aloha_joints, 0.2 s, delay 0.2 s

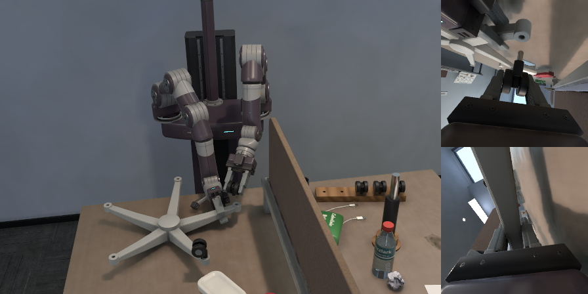R joints -32 54 59 56 20 -80 -82, 572 45 60, 98 22 -1, -5 20 -98, 31. L joints -5 28 21 114 -23 -38 8, 560 89 162, 75 -31 -58, 39 92 1, 45. Torso joints 648. Base. Camera 2008 119 1146, -87 -4 -49, -2 100 -5
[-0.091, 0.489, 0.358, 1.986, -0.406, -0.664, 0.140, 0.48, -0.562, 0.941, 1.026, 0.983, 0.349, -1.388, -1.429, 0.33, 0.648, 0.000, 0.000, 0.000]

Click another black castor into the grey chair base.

[-0.093, 0.521, 0.373, 1.965, -0.390, -0.687, 0.122, 0.38, -0.558, 0.942, 1.026, 0.984, 0.339, -1.384, -1.428, 0.00, 0.648, 0.000, 0.000, 0.000]
